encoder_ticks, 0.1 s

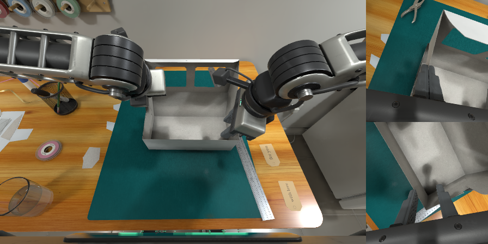R joints 109 47 -117 137 -102 60 18, 336 -115 880, 20 20 -96, 95 -30 14, 34. L joints 90 35 -94 130 -128 93 100, 420 97 917, 58 5 -81, 8 -100 0, 0. Torso joints 351. Base. Head 0 54. Camera 113 0 1214, 58 0 -81, 0 -100 0
3292,2587,720,3601,885,2734,2247,34,3070,2443,978,3526,594,3107,3186,0,351,0,0,2048,2047,2668

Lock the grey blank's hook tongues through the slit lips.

3266,2564,720,3587,924,2693,2063,34,3069,2444,978,3527,592,3106,3187,0,352,0,0,2048,2047,2668
